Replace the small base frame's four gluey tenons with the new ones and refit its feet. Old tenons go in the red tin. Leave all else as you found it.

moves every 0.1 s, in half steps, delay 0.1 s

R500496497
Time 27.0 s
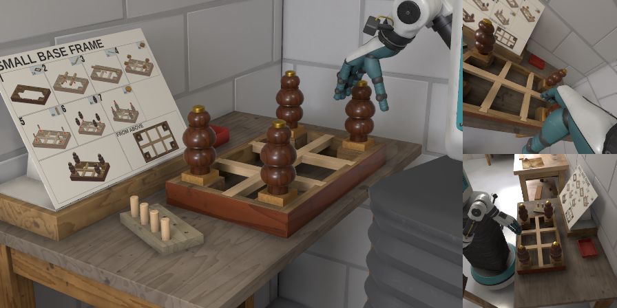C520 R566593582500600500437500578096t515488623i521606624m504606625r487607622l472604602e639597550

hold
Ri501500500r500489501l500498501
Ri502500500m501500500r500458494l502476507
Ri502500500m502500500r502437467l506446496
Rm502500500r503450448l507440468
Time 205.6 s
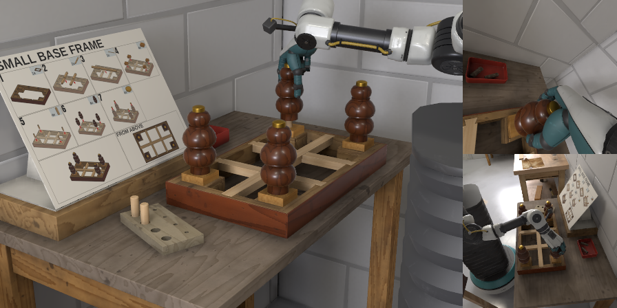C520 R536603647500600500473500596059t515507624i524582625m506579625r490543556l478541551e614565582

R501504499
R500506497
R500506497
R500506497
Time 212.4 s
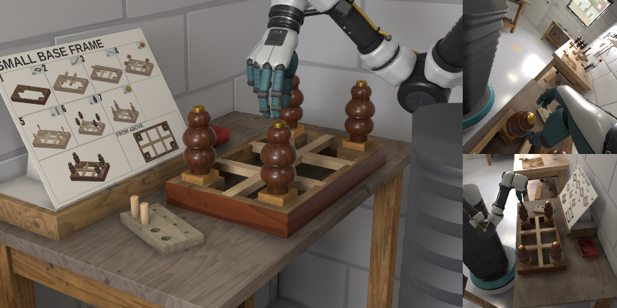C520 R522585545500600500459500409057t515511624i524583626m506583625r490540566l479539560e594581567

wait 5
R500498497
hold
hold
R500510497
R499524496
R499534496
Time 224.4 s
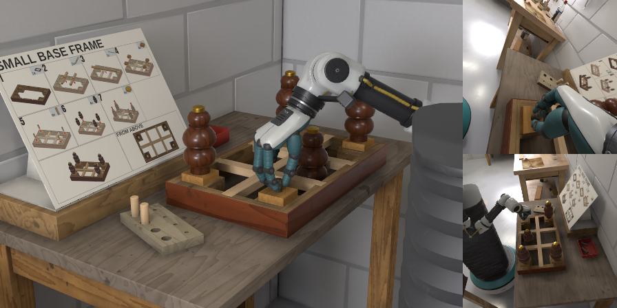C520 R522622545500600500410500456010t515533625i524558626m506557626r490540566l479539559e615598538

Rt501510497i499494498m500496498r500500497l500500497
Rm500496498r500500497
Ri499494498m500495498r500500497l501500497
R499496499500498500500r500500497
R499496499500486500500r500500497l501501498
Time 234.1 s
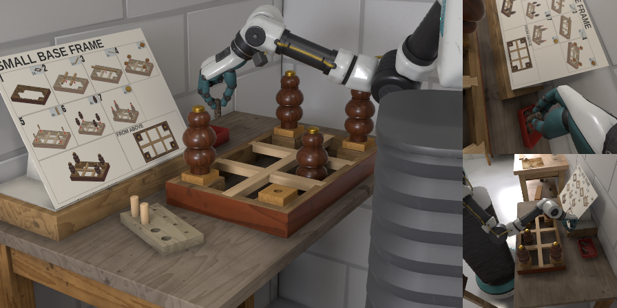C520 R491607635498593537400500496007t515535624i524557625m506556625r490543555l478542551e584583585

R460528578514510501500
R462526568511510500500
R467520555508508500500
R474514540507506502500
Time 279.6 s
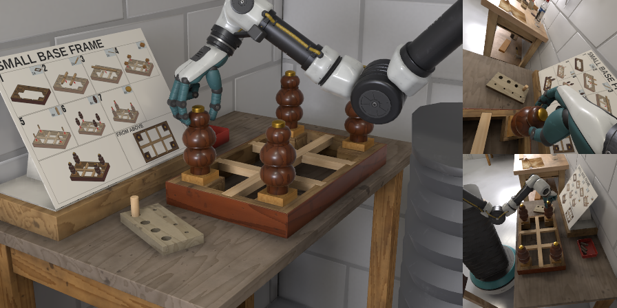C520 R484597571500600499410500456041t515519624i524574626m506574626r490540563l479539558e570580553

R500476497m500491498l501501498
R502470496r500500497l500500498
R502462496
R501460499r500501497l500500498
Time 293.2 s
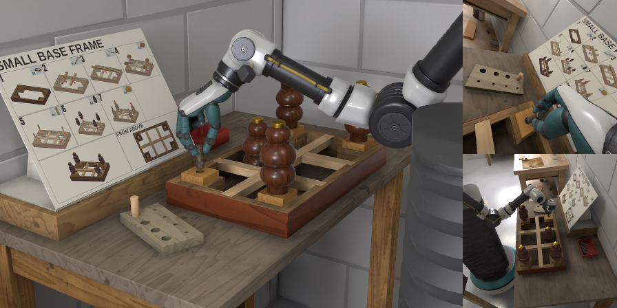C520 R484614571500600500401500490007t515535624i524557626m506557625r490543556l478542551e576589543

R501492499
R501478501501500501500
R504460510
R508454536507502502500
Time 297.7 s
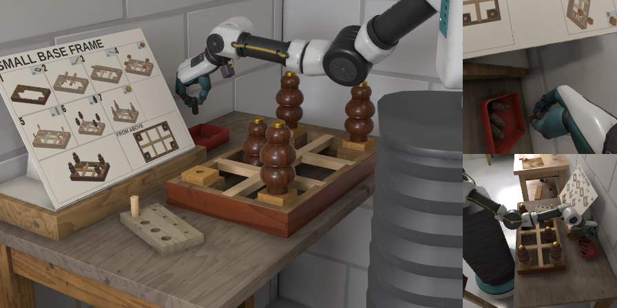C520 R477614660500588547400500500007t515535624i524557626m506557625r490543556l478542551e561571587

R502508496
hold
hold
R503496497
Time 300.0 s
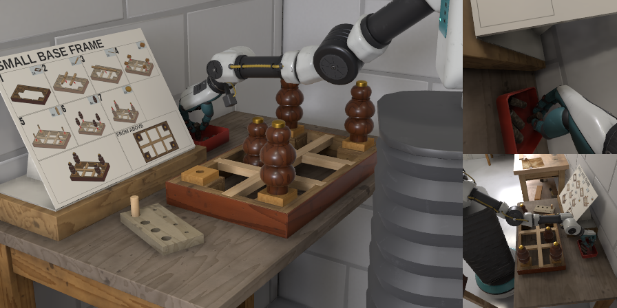C520 R478631662500588547400500500007t516534624i523557626m506556625r490543556l478542551e556569585

Rt500504499i500497499m500499500
Rt500499500i500501500m500501500
Rt500497500i499503500m500503500
Rt500495500i500505500m500505500
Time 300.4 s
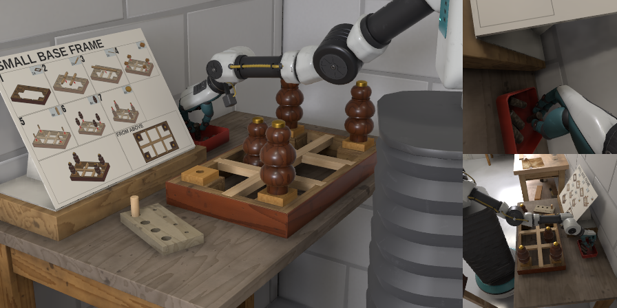C520 R478631662500588547400500500010t516533624i524559626m506558625r490543556l478542551e556569585

Rt500493500i500509500m500509500r500498503l500498504
Rt500496500i500506500m500507500r500497504l500499503
Rm500504500r500498506l501498506
R503492497l501499503
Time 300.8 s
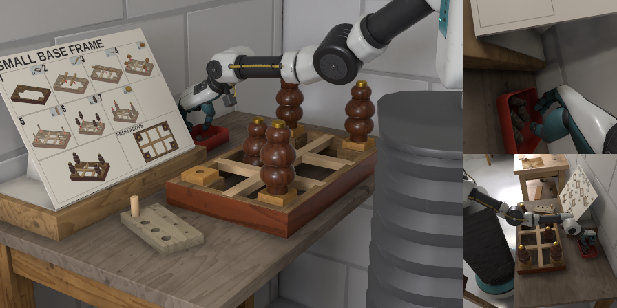C520 R478631662500588547400500500024t516527624i523566626m506566625r490541559l478540554e556569585

R503482497t499501500l500500503
R503468497t499497500i500503499m500504500r500500502l500500502
R504454496r500500502
R505442493t500497500r500500502l500500502
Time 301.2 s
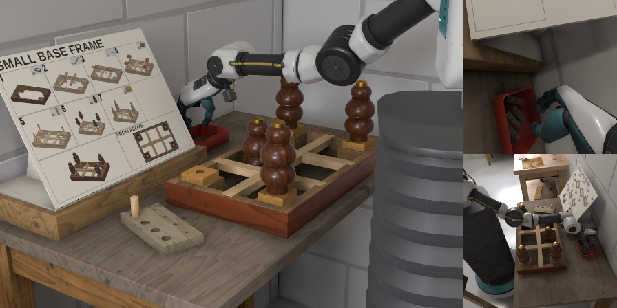C520 R478627662500588547400500500027t515526624i523568625m506568625r490540564l478540558e558570585

R506424489500498500500r500500502
R508410482497496500500l501500501
R511400468497494500500
R516398458497492500500
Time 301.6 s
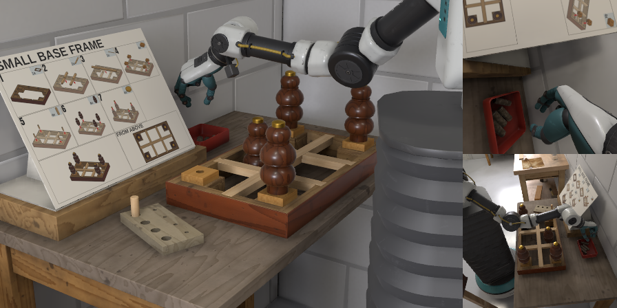C520 R479611659499589546400500498031t515524624i523569625m506570625r490540566l479540559e564572588

R519402447494490500500
R521408437492488500500
R520416427492486500500
R520424422493484498500
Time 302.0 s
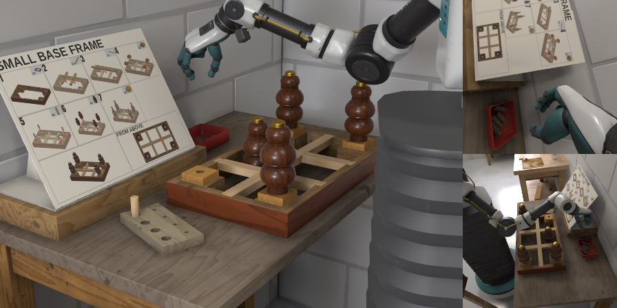C520 R483591647495590543400500490031t515524624i523569625m506570625r490540566l479540559e574571594

R520430416490484498500
R521434410490482498500
R516440406489480497500
R512448401489478497500
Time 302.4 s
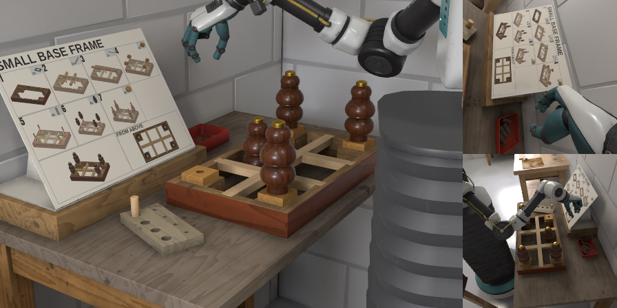C520 R487577629491592537402500478031t515524624i523569625m506570625r490540566l479540559e581569598

R507456398489476497500
R501462395487476495500
R496468392487476495500
R490476392487474495500
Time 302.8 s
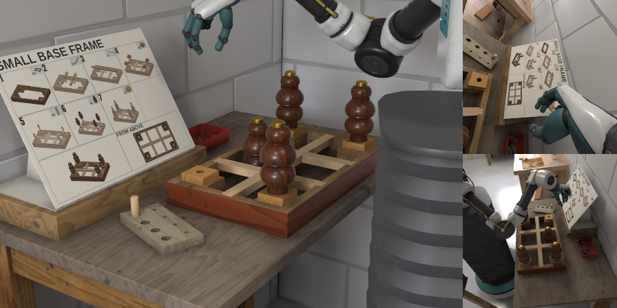C520 R488569608489595528408500462031t515524624i523569625m506570625r490540566l479540559e579569598

R482484392486472494500
R474492396488472492500
R467502397489472494500
R462510399490474493500
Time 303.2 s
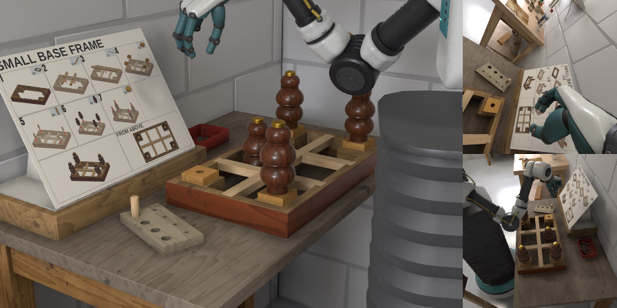C520 R484567585488598518417500444031t515524624i523569625m506570625r490540566l479540559e564575585

R456520405489474491500
R451530409489474491500
R449542419492474491500
R446552424493476493500
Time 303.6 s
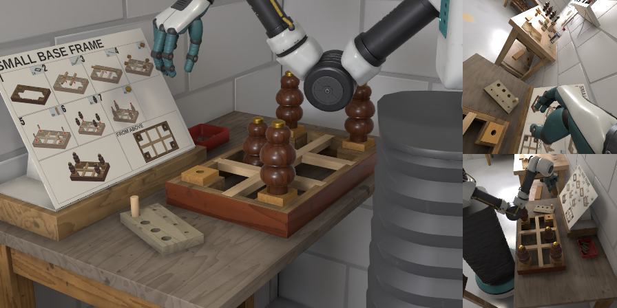C520 R474573565492599508430500429031t515524624i523569625m506570625r490540566l479540559e549578564

R445562434495478494500
R447570443495480494500
R451580450495482494500
R456586459496486496500
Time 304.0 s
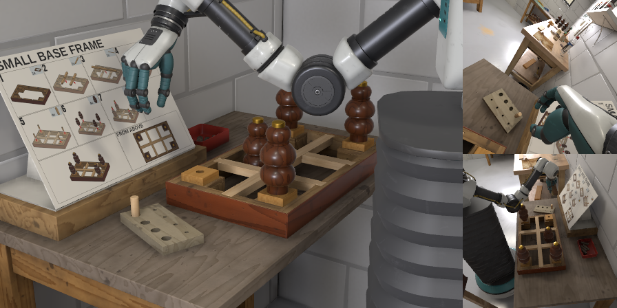C520 R462588552497600502442500418031t515524624i523569625m506570625r490540566l479540559e541576549

R464592467497490497500
R473594476499492499500
R482590484500494500500
R489578491
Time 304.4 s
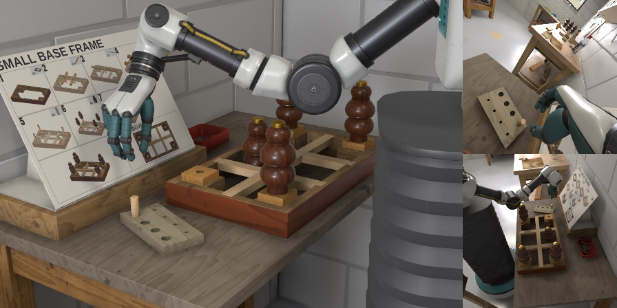C520 R455608545500600500449500414031t515524624i523569625m506570625r490540566l479540559e538574544

R496560496499500501500
R500540497
R501518499
R501504499
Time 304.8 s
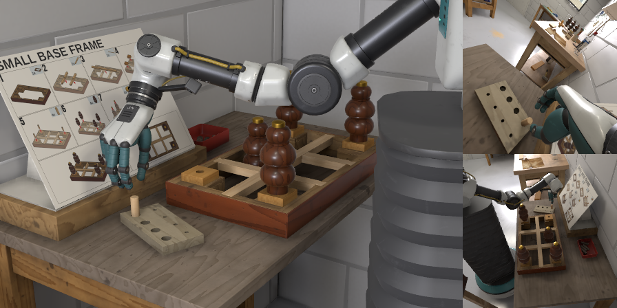C520 R454620545500600499449499414031t515524624i523569625m506570625r490540566l479540559e538574543

hold
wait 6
R501498499
hold
hold
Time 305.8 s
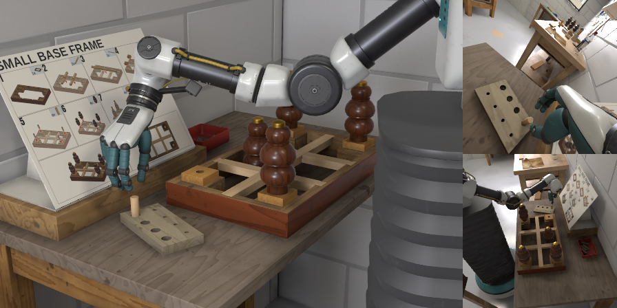C520 R454620545500600499449499414031t515524624i523569625m506570625r490540566l479540559e539575544

hold
R503512500
R504528502
R504536502
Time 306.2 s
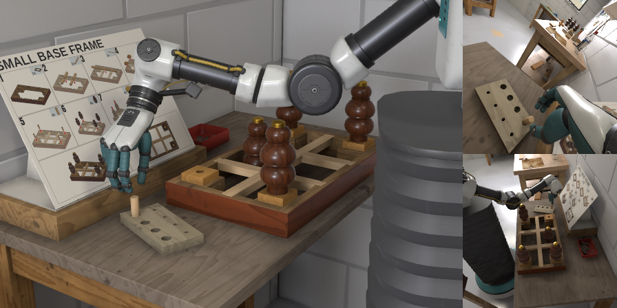C520 R454623545500600499449499414031t515524624i523569625m506570625r490540566l479540559e539575544

R503534500
R501526499
R503516497
R501504499
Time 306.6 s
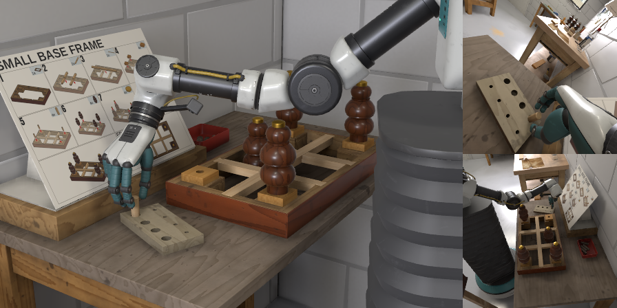C520 R454630545500600499449499414031t515524624i523569625m506570625r490540566l479540559e539575544

R503500497
hold
Rt500505500i500497500m500495500
R500496497
Rt500505500i500496500m500495500
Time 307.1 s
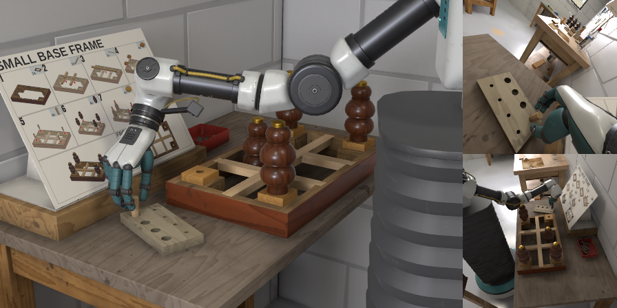C520 R454630545500600499449499414027t515526624i523568625m506568625r490540566l479540559e539575544

Rt500504500i500497500m500495500
Rt500504500i500497500m500495500
Rt500504500i500496500m500495500
Rt500504500m500495500
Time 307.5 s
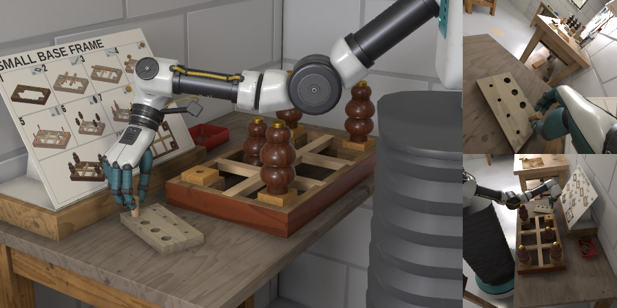C520 R454630545500600499449499414016t515532624i523564625m506561625r490540566l479540559e539574544

Rt500504500i500496500m500495500
Rt500504500i500496501m500494500
Rt500500499i500496500m500500499
Rt500502499i500499500m500498499
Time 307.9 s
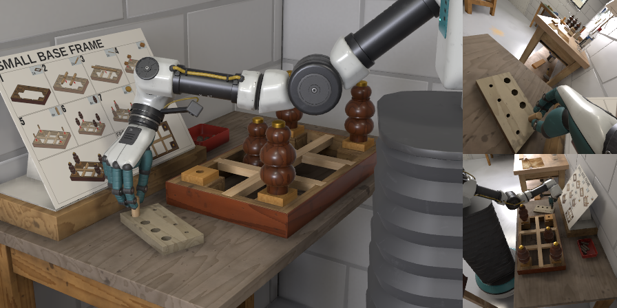C520 R454630545500600499449499414010t515534625i524560626m506557626r490540566l479540559e539574544

Rt500509497i500498498m500495497r500500499l500500499
Rt501516495i499496498m499492497r500500497l500500497
Rt501514496i499495498
Rr500500497l501500497
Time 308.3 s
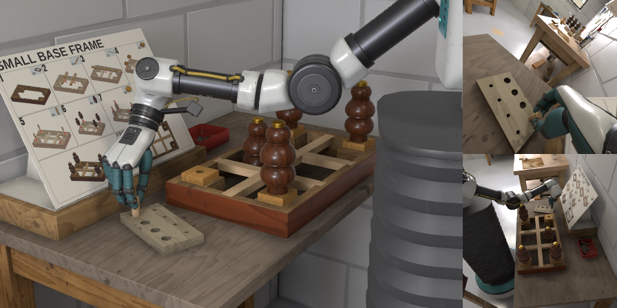C520 R454630545500600499449499414007t516536624i524560625m506556625r490540564l479540558e539574544

R501490499i499493498m500495498r500500497
R501482499l500500498
R501472499t500511497r500500497l500500498
R503466497
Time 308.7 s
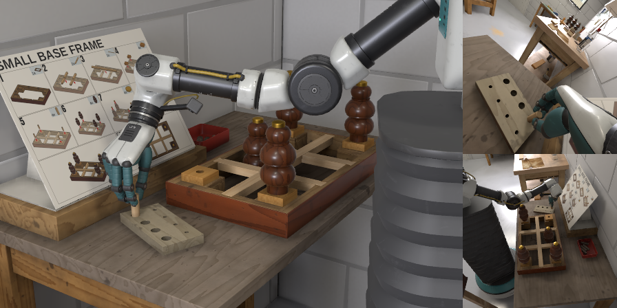C520 R454628545500600499449499414007t516536624i524560625m506556625r490540561l479540555e539575544

R503462497r500501497l500501498
R503464497
R501478499
R500490497r499501498l500501498
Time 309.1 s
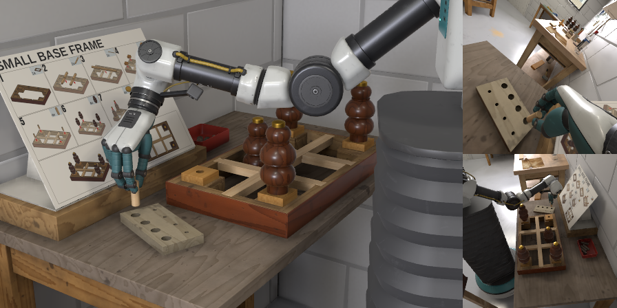C520 R454622545500600500449499414007t516536624i524560625m506556625r490541558l479541553e539575544

hold
hold
R507478502r500502499
R512462508
R530456524500504500500
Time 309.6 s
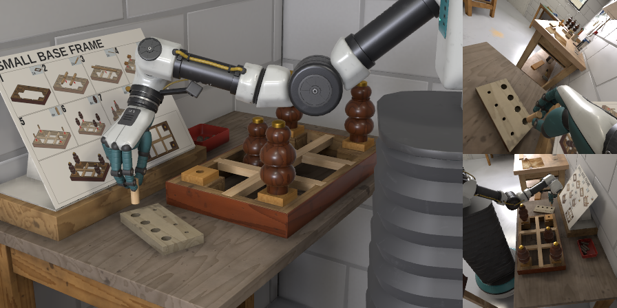C520 R454621545500600499449499414007t516536624i524560625m506556625r490542556l478542551e539575544

R549460539501508499500
R564466552501510499500t500512496i498492497
R570470558500512500500t500514495i498491497m500494497
R574476560500512500500t501515495m500493497
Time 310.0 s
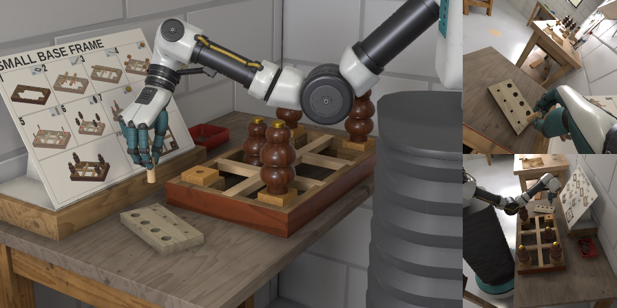C520 R463612553500600500445500416007t515536624i524560625m506556625r490543555l478542551e546581549

R573482558499512499500t501516494i498490497
R564490552499510499500
R553498543500510500500
R538506530t501513495i498491496m500494497
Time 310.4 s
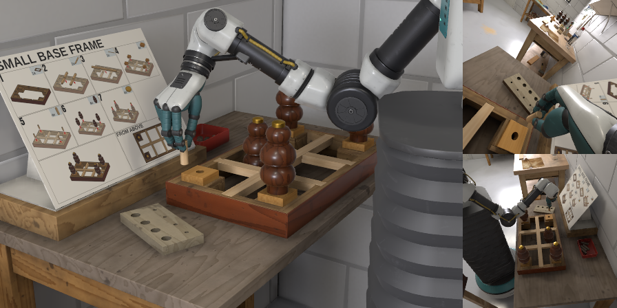C520 R478609566500600500438500421006t515537624i524560625m506556625r490543555l478542551e561587562

R523510516500504500500t500510497i498492497m500495498
R511508506
Rm500496498
Rt501512496i499493498
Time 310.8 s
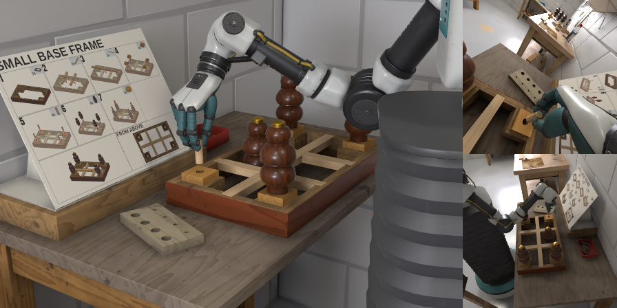C520 R484611571499600500435500424007t515536624i524559625m506556625r490543555l478542551e568588568

R501496499
hold
hold
hold
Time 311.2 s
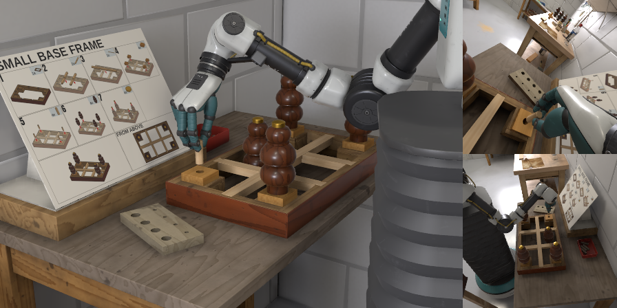C520 R484611571500600500435500424007t515536624i524560625m506556625r490543555l478542551e568588568

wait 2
R501508499
R503518500
R503518500
R501512499i498492497
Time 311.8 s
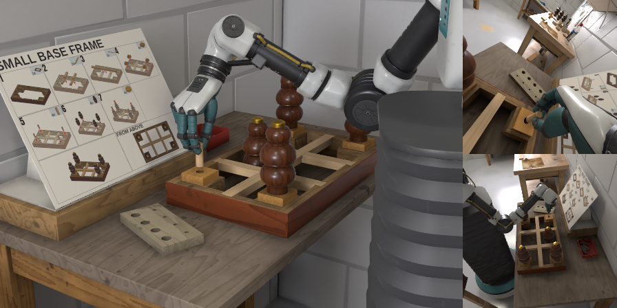C520 R484613571500600500435500424007t515536624i524560625m506556625r490543555l478542551e569589568

R500506497
R500504497
R501502499
R501502499
